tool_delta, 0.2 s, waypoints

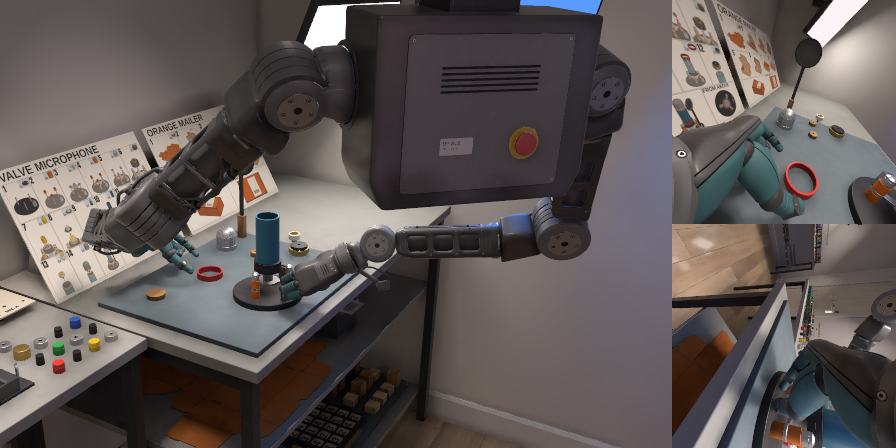R -76 701 1371, -58 62 53, -68 -2 -73, 5, tips 14 33 124, 15 61 125, 6 44 74, -10 40 66. L -305 686 1501, 76 65 2, 3 0 -100, 49, tips 15 -3 124, 15 -91 125, 6 -44 74, -10 -40 66. Base. Camera 738, 1 37 93, 100 -3 0

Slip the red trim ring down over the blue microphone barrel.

R514497505501503499501t506500500i501499500m500500499r500500500 L501501528501500501501t500500500i500500500m500500499r500500500
